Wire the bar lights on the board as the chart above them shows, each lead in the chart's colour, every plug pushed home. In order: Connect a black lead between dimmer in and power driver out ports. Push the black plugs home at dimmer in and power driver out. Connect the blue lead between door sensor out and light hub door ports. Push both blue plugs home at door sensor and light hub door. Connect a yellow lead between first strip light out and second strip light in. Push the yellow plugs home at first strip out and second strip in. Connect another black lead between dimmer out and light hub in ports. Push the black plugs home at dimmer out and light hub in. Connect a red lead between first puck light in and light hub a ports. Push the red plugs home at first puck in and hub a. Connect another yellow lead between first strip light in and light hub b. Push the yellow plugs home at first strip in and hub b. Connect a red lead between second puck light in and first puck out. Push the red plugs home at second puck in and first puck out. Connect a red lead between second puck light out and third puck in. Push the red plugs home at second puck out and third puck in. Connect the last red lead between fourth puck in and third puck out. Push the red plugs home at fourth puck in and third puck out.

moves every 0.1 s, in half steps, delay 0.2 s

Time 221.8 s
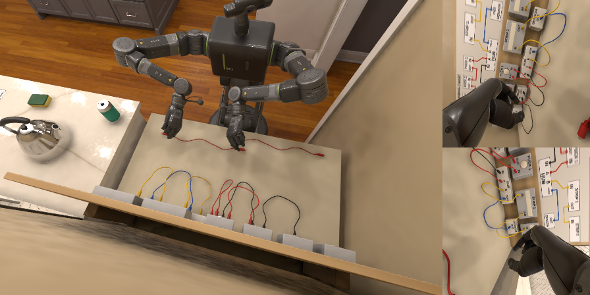C565 R431714370439575475518482403008t515530624i516564625m506543574r490540566l479539560e389664445 L515716353543571445554529579009t515471625i516436626m506457574r490460566l479461560e573648377

R464568543510534507500 L502564527514466488500
R473570535507534508500 L501566521513468490500
R483568525507530508500 L502562514512470491500
R492560514505524506500 L502552507510474493500
R498546506504518505500 L503540502509482494500
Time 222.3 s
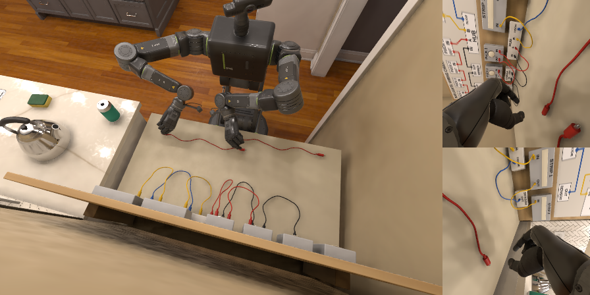C565 R420730383431572499490489401008t515530624i516564625m506543574r490540566l479539560e390670442 L516731361563571468530515594009t515471625i516436626m506457574r490460566l479461560e556660374

R500532503503512502500e515514474 L502530501505488496500
R502516501
L502504501
hold
hold
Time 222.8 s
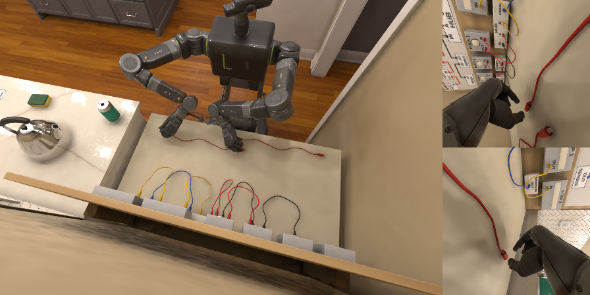C565 R418741385429570512476492403008t515530624i516564625m506543574r490540566l479539560e393676434 L517741362570569483516508598009t515471625i516436626m506457574r490460566l479461560e551669374

hold
hold
R503496500 L504498501
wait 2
L503500500
hold
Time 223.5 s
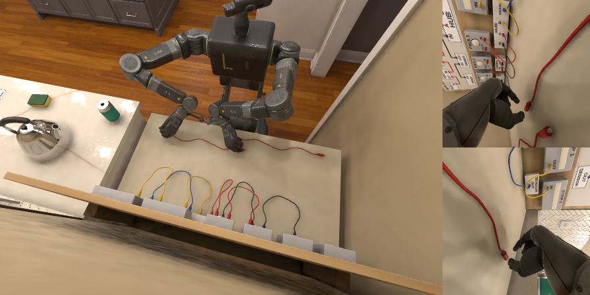C565 R418741385429570512476492403008t515530624i516564625m506543574r490540566l479539560e393676434 L517741362570569483516508598009t515471625i516436626m506457574r490460566l479461560e551669374

hold
R502510501503502512500 L499510502498498489500
R502524501505504524500 L498522503497498480500
R502532501505504519500 L498530503498498483500
R500526500501502508500 L500526500e487530500
R500516503 L502520501e500528497
